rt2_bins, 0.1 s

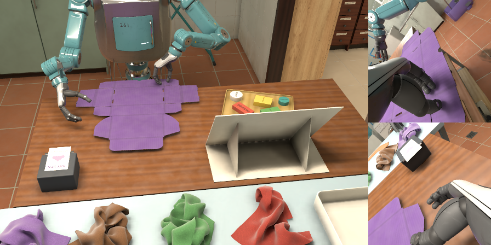R 694 -222 919, 36 86 -36, 67 -51 -54, 68, tips 15 5 124, 21 88 126, 4 88 126. L 426 123 854, 17 2 -98, -20 98 -1, 23, tips 15 -28 124, 21 -66 125, 4 -66 126. Base. Camera 1976 26 1866, -77 10 -63, 13 99 0

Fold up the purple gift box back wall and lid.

0 132 129 126 139 131 124 72 128 128 128 128 128 128 128 128 128 128 128 125 128 127 128 191 128 128 128 128 128 128 128 128 128 128 128 128
